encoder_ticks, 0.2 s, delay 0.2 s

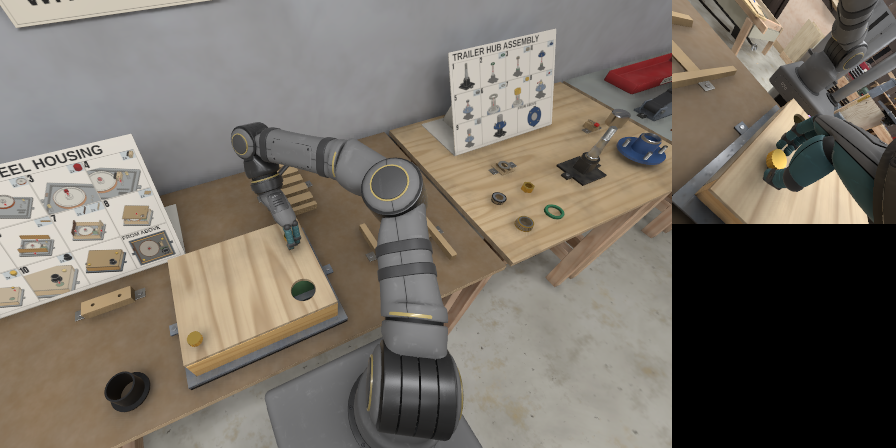R joints 31 67 71 73 -42 111 -145, 449 40 904, 0 0 -100, -100 -5 0, 30, tips 13 18 104, 18 61 105, 3 61 105. Torso joints 517. Base. Camera 9 127 1483, 57 -26 -78, -41 -91 0
2400,2814,2857,2876,1574,3314,399,30,13,18,104,18,61,105,3,61,105,517,0,0,2048

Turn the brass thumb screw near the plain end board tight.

2411,2813,2855,2876,1598,3297,443,18,13,23,104,18,54,106,3,54,105,517,0,0,2048
